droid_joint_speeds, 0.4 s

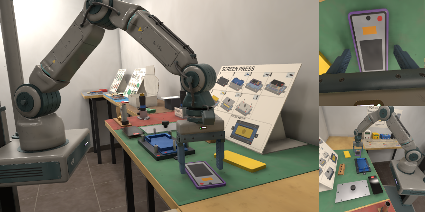R joints 18 42 -14 91 13 48 -134, 555 -266 24, 0 0 -100, -99 -11 0, 87. Torso joints 444. Base. Camera 430 -882 283, 4 99 -16, 100 -5 -6

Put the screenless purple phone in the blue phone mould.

[0.00, 0.04, 0.01, 0.00, 0.01, -0.04, 0.00, 0.20, 0.000, 0.000, 0.000, 0.000]
